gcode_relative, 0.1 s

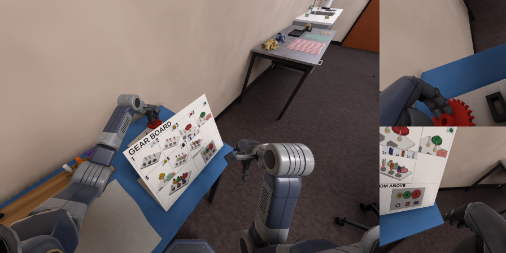R 387 -182 1010, 0 0 -100, 100 0 0, 96, tips 15 -12 123, 21 106 124, 4 106 125, -13 107 122, -28 104 102. L 697 200 917, 0 0 -100, -97 26 0, 16, tips 16 -30 124, 24 -60 125, 6 -62 126, -10 -43 56, -22 -41 51. Base. Head 0 46. Camera 115 1 1477, 70 0 -72, 0 -100 0

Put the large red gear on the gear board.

T2 G91 G1 X0.1 Y-0.6 Z-0.7 A0.0 B0.0 C0.0 S0.8
